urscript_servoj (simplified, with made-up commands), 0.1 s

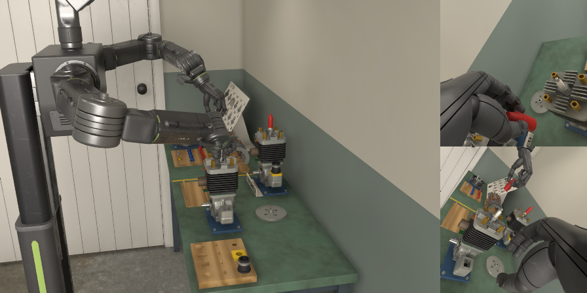R joints 94 79 -110 114 133 -35 -63, 446 -225 311, 11 29 -95, 36 88 31, 30, tips 13 18 104, 20 61 105, 5 61 105, -8 33 56, -18 33 50. L joints 97 51 -99 122 66 -56 45, 483 99 347, 0 0 -100, -82 57 0, 11, tips 13 -26 104, 20 -47 105, 6 -52 105, -8 -36 47, -18 -35 43. Torso joints 851. Base. Camera 248 -1393 776, 16 93 -34, 98 -17 -2
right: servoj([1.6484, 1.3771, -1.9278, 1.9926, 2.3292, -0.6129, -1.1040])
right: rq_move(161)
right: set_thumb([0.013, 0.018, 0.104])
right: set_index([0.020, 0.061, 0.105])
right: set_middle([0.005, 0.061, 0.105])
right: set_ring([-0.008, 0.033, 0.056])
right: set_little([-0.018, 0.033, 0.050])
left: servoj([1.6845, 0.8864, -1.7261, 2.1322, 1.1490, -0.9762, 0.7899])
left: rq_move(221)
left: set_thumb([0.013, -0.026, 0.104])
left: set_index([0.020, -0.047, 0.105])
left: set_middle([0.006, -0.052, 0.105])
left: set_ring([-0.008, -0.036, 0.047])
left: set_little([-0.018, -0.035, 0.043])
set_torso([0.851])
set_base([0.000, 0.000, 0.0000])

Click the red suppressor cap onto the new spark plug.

right: servoj([1.6471, 1.3747, -1.9275, 1.9890, 2.3319, -0.6137, -1.1065])
right: rq_move(160)
right: set_thumb([0.012, 0.018, 0.104])
right: set_middle([0.006, 0.060, 0.105])
right: set_ring([-0.008, 0.034, 0.055])
left: servoj([1.6622, 0.7212, -1.7122, 2.0772, 1.0999, -1.0296, 0.9040])
left: rq_move(255)
left: set_thumb([0.014, -0.040, 0.100])
left: set_index([0.019, -0.042, 0.103])
left: set_middle([0.005, -0.044, 0.102])
left: set_ring([-0.008, -0.035, 0.048])
left: set_little([-0.018, -0.034, 0.044])
